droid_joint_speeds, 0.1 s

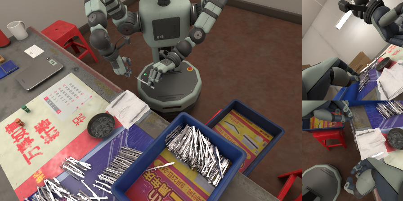R joints 164 16 7 101 6 -69 16, 412 -187 787, -65 38 -66, 69 -7 -72, 4, tips 14 28 91, 15 51 92, 6 37 62, -9 34 55. L joints 143 8 36 109 -15 34 -34, 552 -98 812, 52 -53 -67, -51 43 -74, 0, tips 12 -33 105, 14 -45 106, 5 -38 52, -9 -36 47. Torso joints 371. Camera 1034 -54 1348, -60 -7 -80, 4 99 -12

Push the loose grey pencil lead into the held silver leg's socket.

[-0.05, -0.07, -0.02, 0.05, -0.19, -0.16, -0.40, 0.95, 0.000, 0.000, 0.000, 0.000, 0.000, 0.000, 0.000, 0.000, 0.000, 0.000, 0.000, 0.000, -0.15, 0.06, -0.08, -0.20, -0.31, -0.33, -0.17, 1.00, 0.000, 0.000, 0.000, 0.000, 0.000, 0.000, 0.000, 0.000, 0.000, 0.000, 0.000, 0.000, 0.000]
